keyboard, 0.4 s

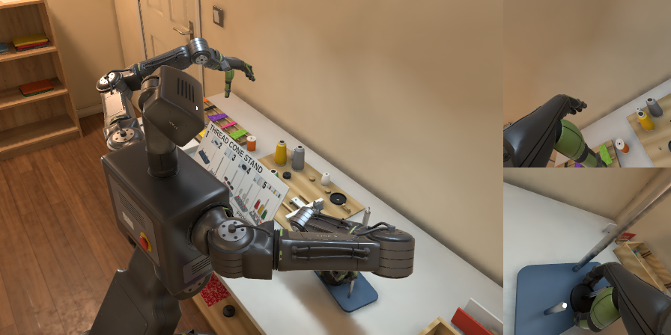R 265 982 767, 0 100 0, 95 0 -31, 53, tips 15 12 125, 24 79 125, 6 80 125, -11 43 56, -22 42 51. L -25 678 1346, 20 96 17, -74 26 -62, 96, tips 15 12 123, 21 -106 124, 4 -106 125, -13 -107 122, -28 -104 102. Base. Camera 1008, 2 61 79, 100 -2 0

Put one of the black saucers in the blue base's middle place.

R> z13 thumb 0 -9 0 index 0 11 0 middle 0 10 0 ring 0 0 3 little 0 -1 4
